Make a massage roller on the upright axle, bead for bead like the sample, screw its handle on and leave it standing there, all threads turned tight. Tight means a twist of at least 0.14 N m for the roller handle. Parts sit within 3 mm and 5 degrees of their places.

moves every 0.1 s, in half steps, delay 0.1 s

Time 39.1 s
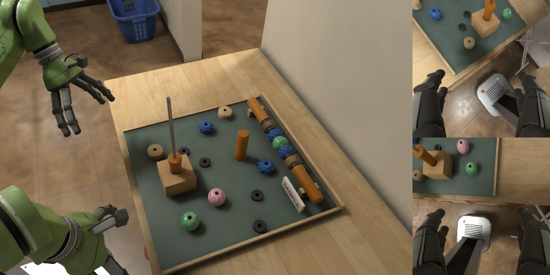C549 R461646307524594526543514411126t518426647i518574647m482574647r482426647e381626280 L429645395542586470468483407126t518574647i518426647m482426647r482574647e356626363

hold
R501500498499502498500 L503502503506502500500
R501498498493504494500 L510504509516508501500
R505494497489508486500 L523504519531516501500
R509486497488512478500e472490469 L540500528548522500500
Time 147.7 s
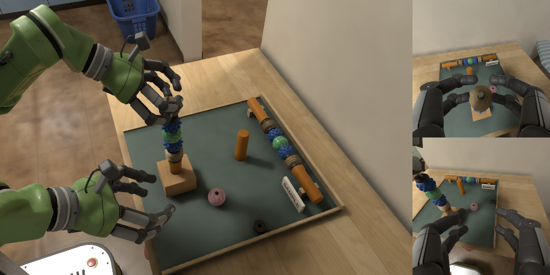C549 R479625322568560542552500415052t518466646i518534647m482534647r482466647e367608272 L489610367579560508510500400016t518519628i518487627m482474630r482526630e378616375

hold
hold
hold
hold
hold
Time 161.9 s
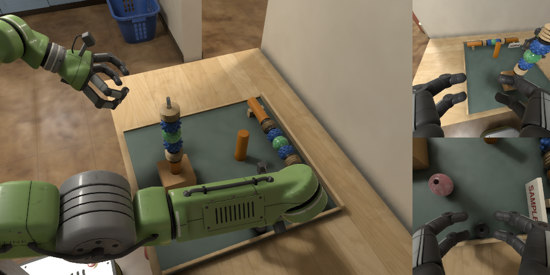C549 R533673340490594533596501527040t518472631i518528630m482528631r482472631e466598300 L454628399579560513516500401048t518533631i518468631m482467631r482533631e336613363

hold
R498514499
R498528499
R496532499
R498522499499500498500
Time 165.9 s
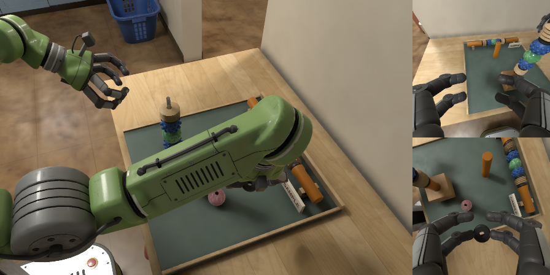C549 R523636345499594534600499506017t518481630i518514629m482522630r482480631e452595300 L454628399579560513516500401048t518533631i518468631m482467631r482533631e336613363

R436410533499514502500
R428416539501514502500
R420428545501512502500
R414436550499510502500e454482514
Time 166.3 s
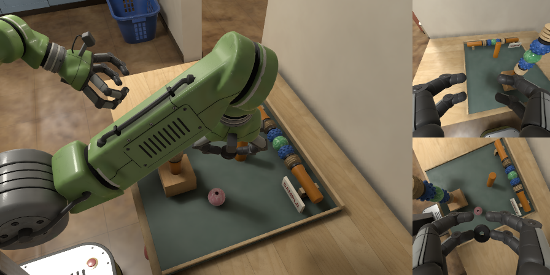C549 R513620350502594534600499497017t518481630i518514629m482522630r482480631e444588302 L454628399579560513516500401048t518533631i518468631m482467631r482533631e336613363

R411446553499510502500e461500518 Le502500501
R413452554499512502500e465504519
R423464548501510502500e470504518 Le500498500
R436472540501508502500e477502514
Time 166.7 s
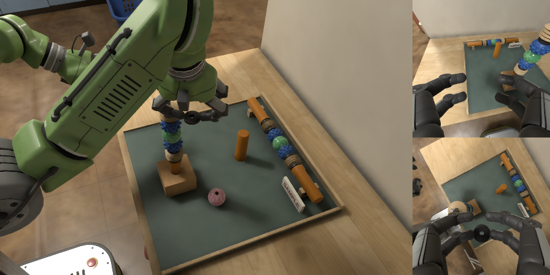C549 R496607360505594534599499489017t518481630i518514629m482522630r482480631e435587305 L454628399579560513516500401048t518533631i518468631m482467631r482533631e336613364

R454482528e484502512 Le500500500
R470488518500502500500e491500508 Le500498500
R485496508e493498504
Re498498501
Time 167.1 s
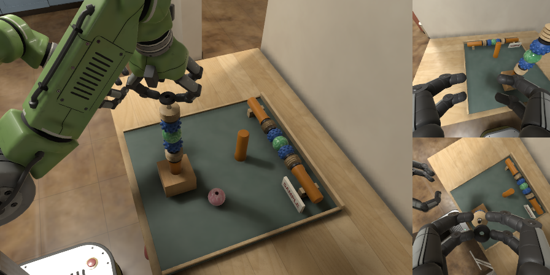C549 R484602368506594534599499484017t518481630i518514629m482522630r482480631e432587307 L454628399579560513516500401048t518533631i518468631m482467631r482533631e336613364

hold
hold
hold
hold
R498498501
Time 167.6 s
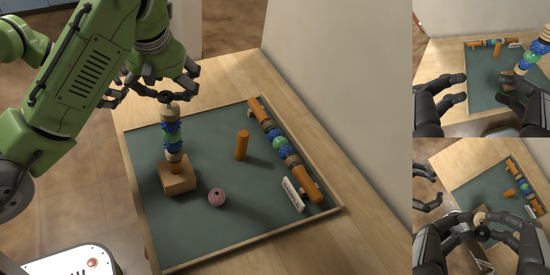C549 R484602369506594534599499484017t518481630i518514629m482522630r482480631e431587307 L454628399579560513516500401048t518533631i518468631m482467631r482533631e336613363

R498498508
R500500515499500502500
R501502517
R500504515
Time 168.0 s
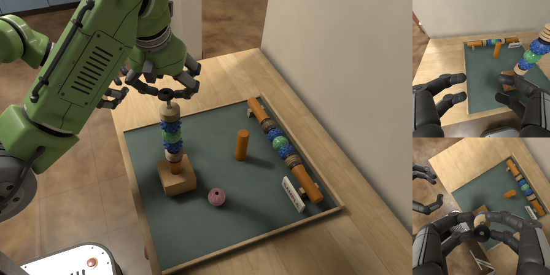C549 R484602370506594533599500483017t518481630i518514629m482522630r482480631e432587308 L454628399579560513516500401048t518533631i518468631m482467631r482533631e336613363

R500506508
R499510504
R498512499
R497516497
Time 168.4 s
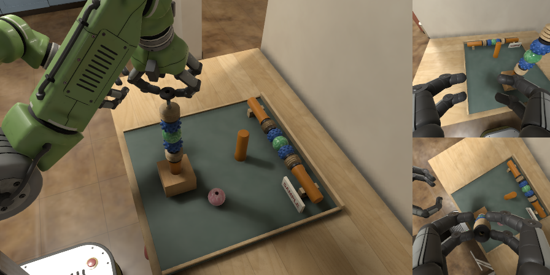C549 R484604373505594533599500484017t518481630i518514629m482522630r482480631e433587310 L454628399579560513516500401048t518533631i518468631m482467631r482533631e336613363

R497514497
R499508498
hold
hold
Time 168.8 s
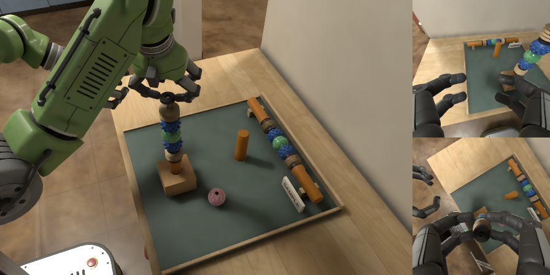C549 R484607373505594533599500484017t518481630i518514629m482522630r482480631e432590309 L454628399579560513516500401048t518533631i518468631m482467631r482533631e336613363

hold
R498512499
R496522499
R497524497
R499516498
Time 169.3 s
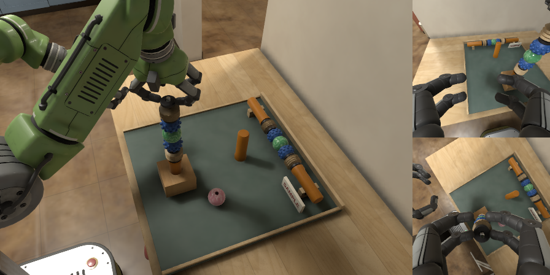C549 R484610373505594533599500484017t518481630i518514629m482522630r482480631e432591309 L454628399579560513516500401048t518533631i518468631m482467631r482533631e336613363

R499510498
hold
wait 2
Lt500501502i500498502m500499502r500502502
Lt500509508i500489509m500490509r500510509
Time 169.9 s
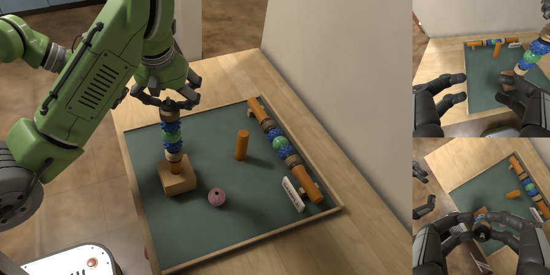C549 R484611372505594533599500484017t518481630i518514629m482522630r482480631e431593309 L454628399579560513516500401048t518533631i518468631m482467631r482533631e336613363

Lt500522515i500474515m500475515r500525515
Lt500536513i500469513m500469513r500531513
Lt500527508i500474507m500474507r500526507
Lt500518501i500485502m500485502r500515502
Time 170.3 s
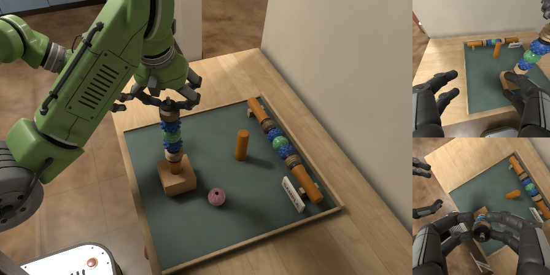C549 R484611372505594533599500484017t518481630i518514629m482522630r482480631e431593309 L454628399579560513516500401094t518554646i518444646m482444645r482556645e336613363

Lt500508499i500491500m500490500r500509500
hold
hold
Rr500504498 Lt500495500i500502500m500503500r500497500
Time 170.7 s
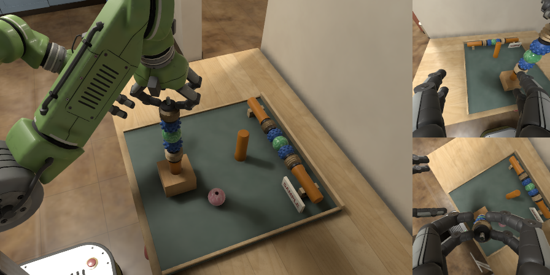C549 R484611372505594533599500484017t518481630i518514629m482522630r482480631e431593309 L454628399579560513516500401126t518573647i518427647m482426647r482573647e336613363

Rt500498500i500503501m500498499r500501499 Lt500486500i500508500m500509500r500491500
Rt500494501i500509502m500503500r500496500 Li500511500m500512500r500489500
Rt500491501i500513502m500506500r500493500 L501500498t500490499i500510499m500510499r500489499
Ri500511501m500506500r500493500 L514504496500502500500t500494500i500510499m500510499r500489499
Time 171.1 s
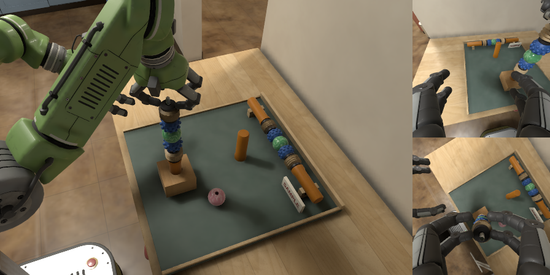C549 R484611372505594533599500484021t518479630i518517630m482522630r482478631e431593309 L454628399579560513516500401112t518562647i518434647m482434647r482565647e336613363

L531510494500506500500i500511499m500511499r500489499
Rr500498500 L555518491500510500500t500496500i500512500m500512500r500488500
R500496500 L576524489500512500500t500495500i500513500m500513500r500487500
R499482498502502499500 L589528487500512500500t500493500i500513500m500513500r500487500
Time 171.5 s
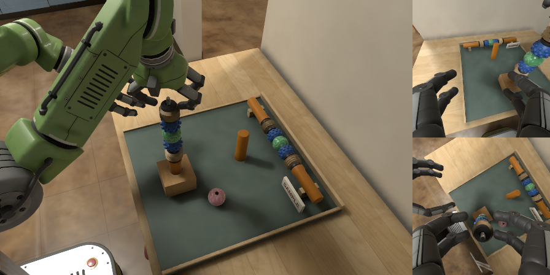C549 R484611372505594533599500484039t518472630i518528631m482528630r482472631e431593309 L462631398579560509511500401090t518555647i518449646m482449646r482550646e342615367

R498468493504504499500 L596532485500512500500t500492500i500512500m500512500r500487500
R495466480507508498500 L599532483500512500500t500492500i500512500m500512500r500488500
R494472469511514497500 L599530481501510498500t500492500i500511500m500510500r500495500
R494490457516522496500 L598528479501506498500t500491500i500505500m500505500r500495500
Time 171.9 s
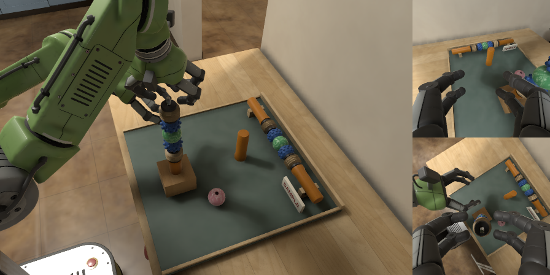C549 R484606370508593537598500479039t518472630i518528631m482528630r482472631e431591307 L483638395580560502503500400066t518546647i518463646m482464646r482535646e359620374

R492506448518526495500 L599528477500504500500t500490500i500504500m500504500r500497500
R492520443521528494500 L600528477500504500500t500496500i500501500m500501500r500499500
R492526441521530492500 L599528477500504500500t500494499i500513498m500513498r500488498
R492532441519532491500 L587528480501504498500t500498500i500501500m500501500r500498500
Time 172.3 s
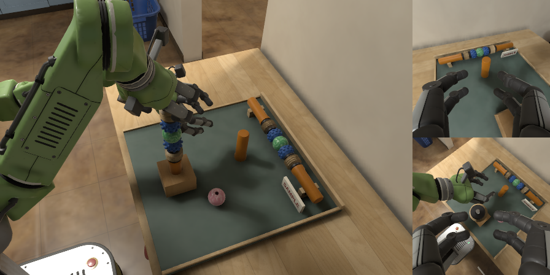C549 R483607362518587545593500464040t518472630i518528631m482528630r482472631e423599298 L501643391580560500500500400052t518536647i518468646m482468646r482532646e377622378

R492534441517532491500 L575526485t500495500
R493534440517532491500 L553522489500502500500r500504501
R493534438518532489500 L535514494
R493538433517532486500 L520510497
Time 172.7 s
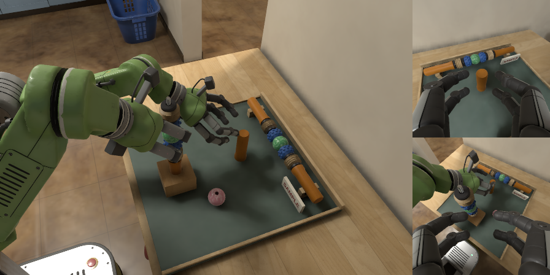C549 R483613350534579551583500444040t518472630i518528631m482528630r482472631e408610287 L517648388580560499498500400046t518532646i518470646m482470646r482530646e391621379

R493538433515532486500 L509508498
R493540431513534485500 L502504499
R495538432513532485500
R495536438510528486500
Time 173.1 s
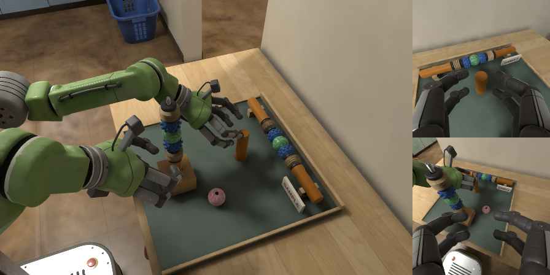C549 R482621336553569549568500426040t518472630i518528631m482528630r482472631e389617277 L520650387580560498498500400046t518531646i518469646m482469646r482530646e394620379

R495528446508524488500
R496520463505518491500
R497512476504512493500
R497506489
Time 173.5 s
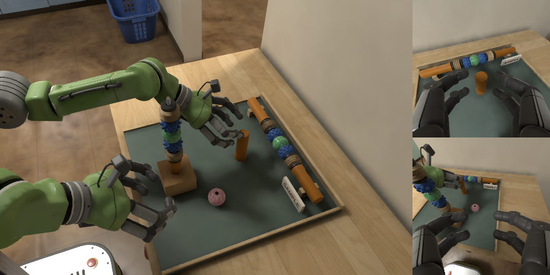C549 R482627324567561542554500416040t518472630i518528631m482528630r482472631e374617273 L520650387580560498498500400046t518531646i518469646m482469646r482530646e394620379

hold
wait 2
L508506500
L521514500
L530522498
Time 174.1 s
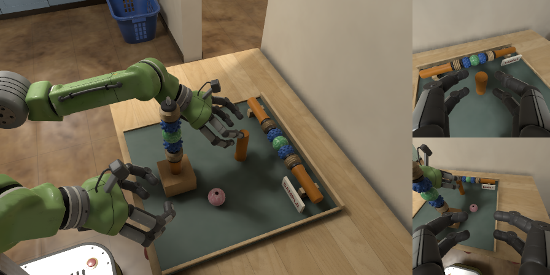C549 R482628324568560542552500415040t518472630i518528631m482528630r482472631e371616272 L521651387580560499498500400046t518531646i518469646m482469646r482530646e394620380

L530522496
L523518499
L515510500
L506504500
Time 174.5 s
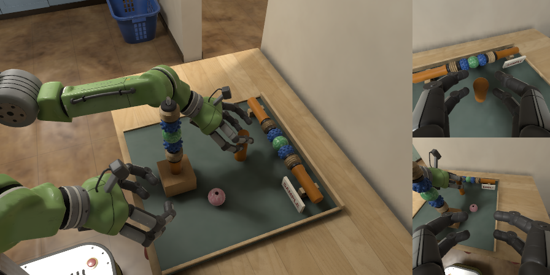C549 R482628324568560542552500415040t518472631i518528631m482528630r482472631e371616272 L527655387580560498498500400046t518531646i518469646m482469646r482530646e400619380

L500500500
hold
hold
Lt500498500i500502500m500502500r500497500
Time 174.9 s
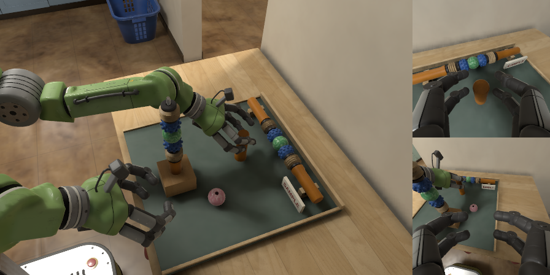C549 R482628324568560542552500415040t518472630i518528631m482528630r482472631e371616272 L528656387580560499498500400046t518531646i518469646m482469646r482530646e401619380

Lt500492500i500508500m500508500r500492500
Lt500488500i500512500m500512500r500488500
Lt500489500i500511500m500512500r500489500
Lt500497499i500505499m500505499r500495499
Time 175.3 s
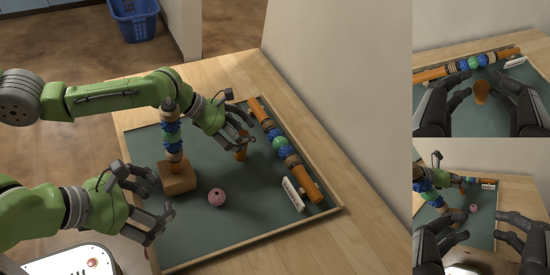C549 R482628324568560542552500415040t518472630i518528631m482528630r482472631e371616272 L528656387580560499498500400029t518522647i518477647m482477647r482522647e401619380

Lt500494497i500510496m500511496r500489496
Lt500490496i500516494m500518493r500482493
Lt500489496i500515494m500519493r500481492
Lt500494498r500481493
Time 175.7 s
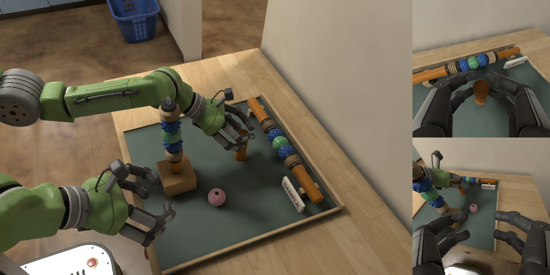C549 R482628324568560542552500415040t518472630i518528631m482528630r482472631e371616272 L528656387580560499498500400006t518513643i518491642m482480646r482520646e401619380

L498496499i500503499
L498486499
L498472499r500482493
L496452499m500517493
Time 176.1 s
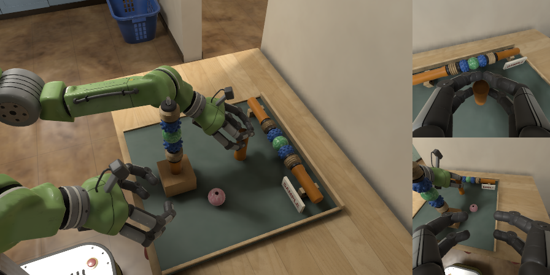C549 R482628324568560542552500415040t518472630i518528631m482528630r482472631e371616272 L528654387580560499498500400000t518510642i518495641m482480646r482520646e401619380

L494434498500502500500m500517494r500483494
L495412496501504498500t500501500i500500501
L493398496500504500500i500499500
L493392494500504500500i500500499
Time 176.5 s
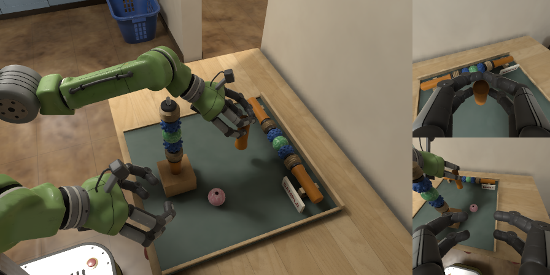C549 R482628324568560542552500415040t518472631i518528631m482528630r482472631e371616272 L527640387580560497496501400000t518510642i518495641m482480646r482520646e401617380

L492388493500504500500t500499500i500501499r500482493
L489390495500504500500m500518493
L489388495500504500500
L489390495i500501500
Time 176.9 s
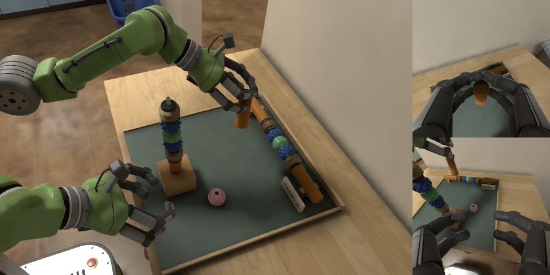C549 R482628324568560542552500415040t518472630i518528631m482528630r482472631e371616272 L526621385580560495494501400000t518510642i518495640m482480646r482520646e404611380

L489390495
L489390495m500517494
L489392495i500500501r500483494
L491400495500502500500i500499500m500516494
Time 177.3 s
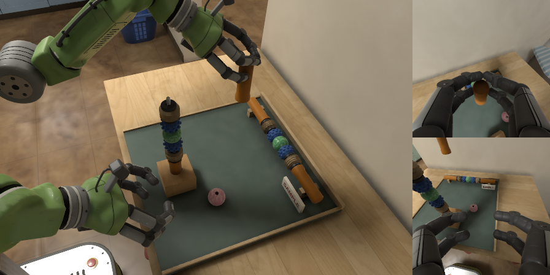C549 R482628324568560542552500415040t518472631i518528631m482528630r482472631e371616272 L524596384580560495493501400000t518510642i518495641m482480646r482520646e409603381

L490414497t500501500
L492434498r500484494e524468503
L494456498e518478501
L496478499t500499500i500501500m500517494r500482494e510488501
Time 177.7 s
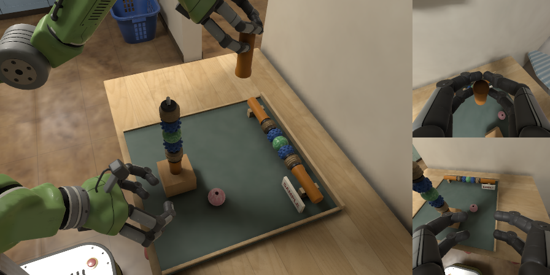C549 R482628324568560542552500415040t518472630i518528631m482528630r482472631e371616272 L522580384580560494492501400000t518511642i518494641m482480646r482520646e414594381

Lm500518493r500482493e504494501
R498500499 Li500502499
hold
Li500501500m500517494r500483494 B499500500
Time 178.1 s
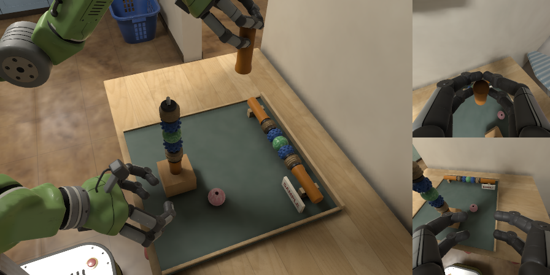C549 R482628324568560542552500415040t518472630i518528631m482528630r482472631e371616272 L522578384580560494492500400000t518510643i518495641m482480646r482520646e416593381

Lt500501500i500499501m500516494 B491500500
Lr500484494 B477500500
Lm500515494 B461500500
Lt500499500m500516494r500483494 B449500500
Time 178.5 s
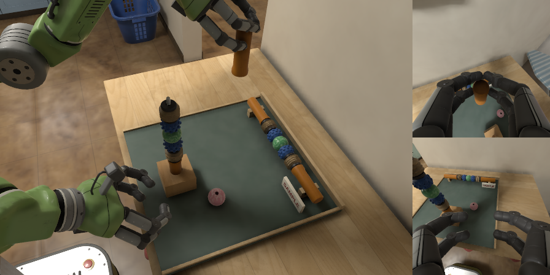C549 R479629322567561542552500415040t518472631i518528631m482528630r482472631e368616271 L519580382579561494492500400000t518511643i518495641m482480646r482520646e412593380

Li500501499m500518493r500482493 B442500500
Lt500498499i500502499 B443500500
Li500501499 B451500500
Lt500500499m500517494r500483494 B465500500
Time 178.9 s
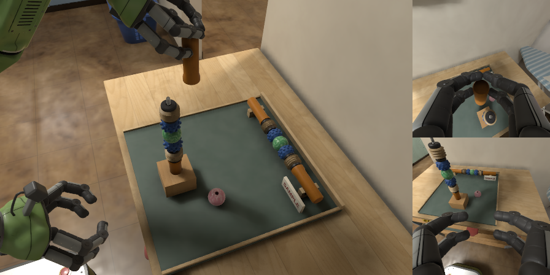C549 R457627314568560542552500415040t518472630i518528631m482528630r482472631e347616263 L496577374580559494492501400000t518510643i518495641m482480646r482520646e391593372

Lt500501500i500499500m500516494 B483500500
Lt500500501i500501500m500517494r500482493
Lt500499500m500518493
hold
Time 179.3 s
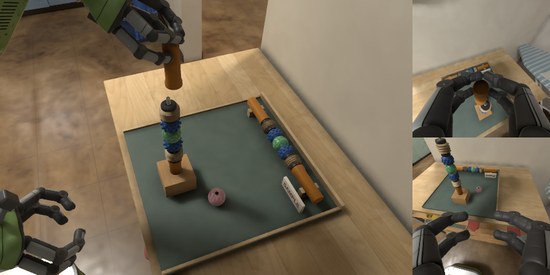C549 R449628311568560542552500415040t518472630i518528631m482528630r482472631e339617260 L489578371580560494492501400000t518510643i518495641m482480646r482520646e383593369

Lm500517494
Lt500501500i500499500r500483494
Lm500516494
Lt500500501i500500499m500517494
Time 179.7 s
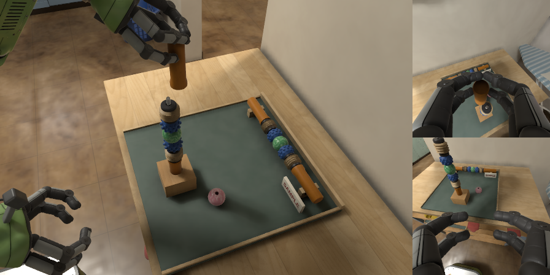C549 R450628311568560542552500415040t518472631i518528631m482528630r482472631e339616260 L490578371580560494492501400000t518510642i518495641m482480646r482520646e383593369

Lt500499499i500501499m500518493r500482493
hold
Lt500499499
hold
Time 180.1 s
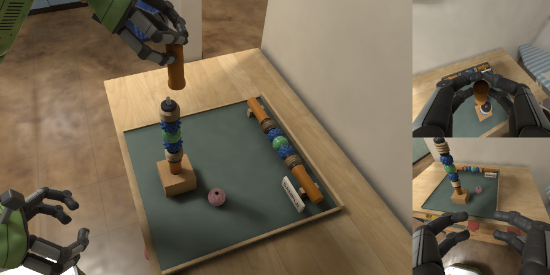C549 R450628311568560542552500415040t518472630i518528631m482528630r482472631e339616260 L490579371580560494492500400000t518510642i518495640m482480646r482520646e383593369

R497502503501498498500t500497500i500503500m500503500r500497500 L494496498i500501500
R506510514504496495500 L494498498
R520522531505490491500m500502500 L496502499
R535538550508484486500 L500506500
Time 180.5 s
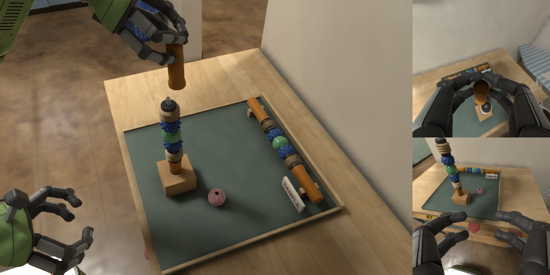C549 R451629313568558544554500416044t518470630i518530631m482531630r482470631e339617260 L489578371580560494492501400000t518510642i518495640m482480646r482520646e383593369

R546548564513478483500 L502506499
R551554573516474482500 L501504498
R553556576516472480500 L498502499
R549554573518470480500
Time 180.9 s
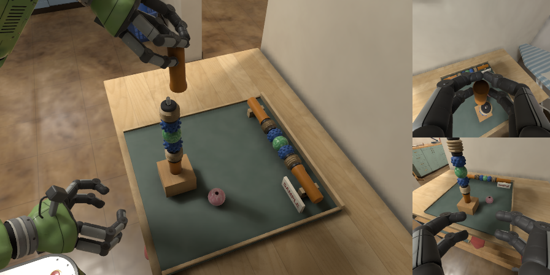C549 R461639327566546559567500426045t518469630i518531631m482531630r482469631e347623263 L490580371580560494492500400000t518510642i518495640m482480646r482520646e383593369

R545550567520468483500
R543546565519468485500
R544544563521470485500
R543542565521470485500
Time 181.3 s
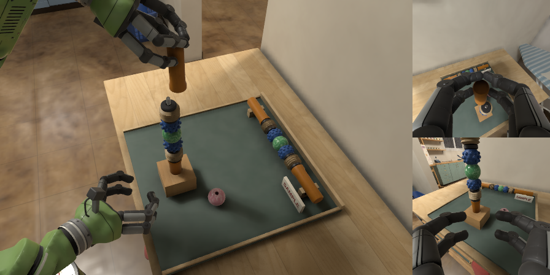C549 R469648340557532575580500439045t518469630i518531631m482531630r482469631e360629268 L490580371580560494492501400000t518510642i518495640m482480646r482520646e383593369

R546540570520472487500
R546538578515478490500
R543534579510484495500
R533524572
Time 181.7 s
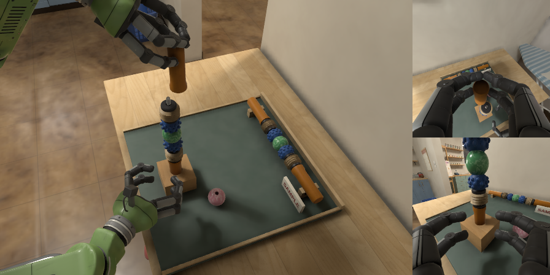C549 R480657357543515589590500456045t518469630i518531631m482531630r482469631e379632275 L490580371580560494492501400000t518510642i518495640m482480646r482520646e383593369

R523514557
R512508537500500500500
R506502523
hold
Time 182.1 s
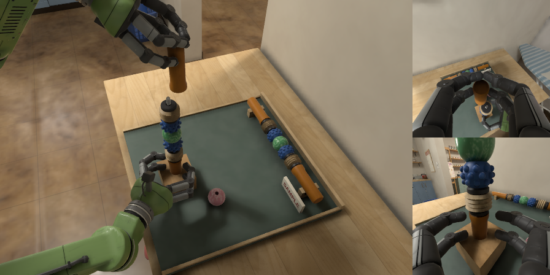C549 R485660367541514590591500458045t518469630i518531631m482531630r482469631e390630280 L490580371580560494492500400000t518510642i518495640m482480646r482520646e382594369

hold
hold
R500498500
L494498498
L490498493
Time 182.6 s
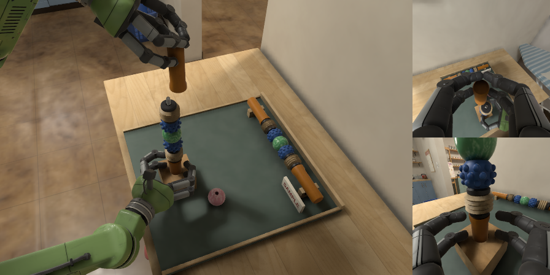C549 R485660368541514590591500458045t518469630i518531631m482531630r482469631e391630281 L490580371580560494492500400000t518510642i518495640m482480646r482520646e382593369

L485498487
L480498484
L478500483
L482504484
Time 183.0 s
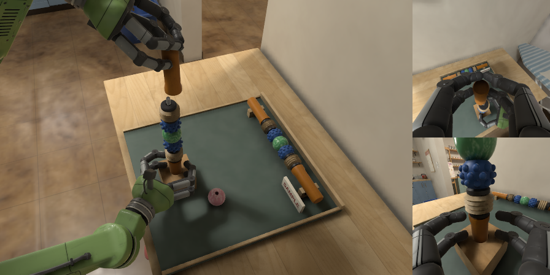C549 R485660368541514590591500458045t518469630i518531631m482531630r482469631e391630281 L487580369580560494492501400000t518510642i518495640m482480646r482520646e381594368

L488508490
L495510496
L496512499
L498514499
